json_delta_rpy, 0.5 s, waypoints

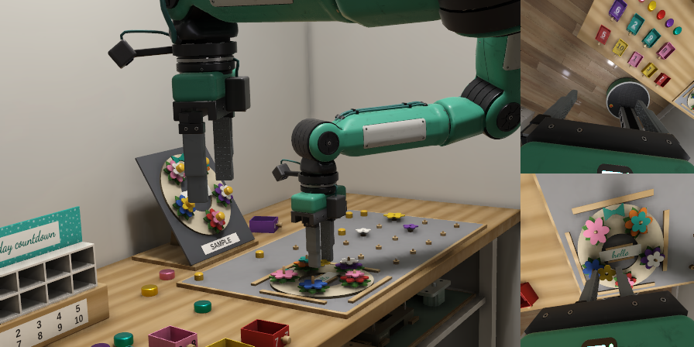R 414 -160 68, 0 -1 -100, -42 -91 1, 32. L 467 364 310, 0 0 -100, 0 -100 0, 110. Base. Camera 236 1246 483, 19 -96 -18, -98 -19 -4

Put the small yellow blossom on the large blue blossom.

{"right": {"position": {"x": 10.6, "y": 28.9, "z": -2.8}, "rotation": {"roll": 0.1, "pitch": -0.3, "yaw": 1.5}, "grip": 0.25}, "left": {"position": {"x": -0.1, "y": -0.3, "z": 0.1}, "rotation": {"roll": 0.1, "pitch": -0.1, "yaw": 0.0}}, "base": {"forward": 0.1, "left": 0.1, "turn_left": 0.0}}
